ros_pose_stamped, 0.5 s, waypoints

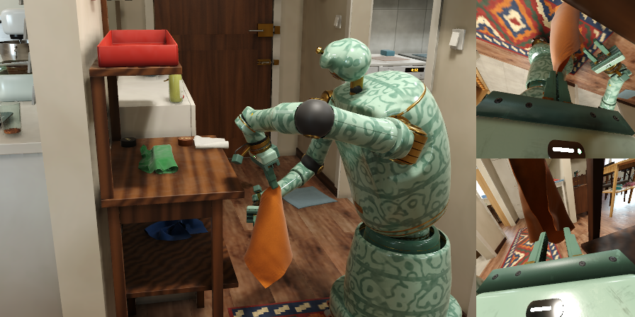R 481 -55 583, 24 97 1, 97 -24 -1, 32. L 478 60 779, -35 -3 -94, 17 -99 -3, 2. Base. Camera 848 1419 1324, -18 -93 -31, -98 19 0
right_pose: {position: {x: 0.4810, y: -0.0549, z: 0.5826}, orientation: {x: -0.557, y: -0.432, z: -0.558, w: 0.438}}
right_gripper: {position: 0.0322}
left_pose: {position: {x: 0.4780, y: 0.0602, z: 0.7789}, orientation: {x: -0.981, y: -0.085, z: 0.176, w: 0.000}}
left_gripper: {position: 0.0018}
base: {forward: 0.0000, left: 0.0000, turn_left: 0.000}

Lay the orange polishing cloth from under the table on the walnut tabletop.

right_pose: {position: {x: 0.4898, y: -0.0181, z: 0.5827}, orientation: {x: -0.557, y: -0.428, z: -0.562, w: 0.438}}
right_gripper: {position: 0.0292}
left_pose: {position: {x: 0.4780, y: 0.0601, z: 0.7789}, orientation: {x: -0.981, y: -0.086, z: 0.176, w: 0.000}}
left_gripper: {position: 0.0001}
base: {forward: 0.0000, left: -0.0001, turn_left: 0.000}
